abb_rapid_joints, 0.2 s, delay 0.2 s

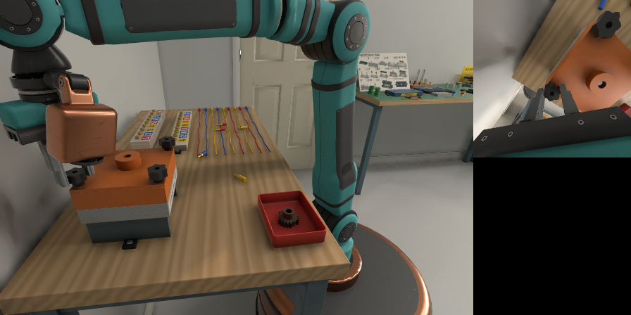R joints -39 7 85 0 88 -116, 583 420 146, 0 0 -100, -43 -90 0, 30. Camera 273 731 349, 14 -88 -45, -99 -15 -1
MoveAbsJ [-38.8,7.0,84.8,0.0,88.0,-115.7], vmax, fine, tool0;
g_MoveTo 30.0;

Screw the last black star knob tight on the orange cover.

MoveAbsJ [-38.8,7.1,84.8,0.0,88.0,-52.9], vmax, fine, tool0;
g_MoveTo 0.0;
